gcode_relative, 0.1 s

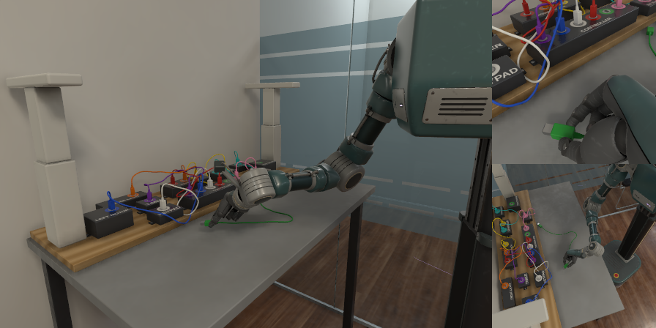R 545 -61 44, 62 12 -78, 20 -98 1, 4, tips 16 33 124, 16 60 125, 7 44 69, -10 40 60, -21 40 54. Base. Camera 209 668 402, 30 -93 -23, -95 -31 -1

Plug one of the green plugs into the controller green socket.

G91 G1 X-2.7 Y-12.9 Z10.3 A-0.6 B2.3 C1.4 S0.0
M100 (middle) 0.0 0.0 -0.9
M100 (little) -0.3 0.5 -1.5
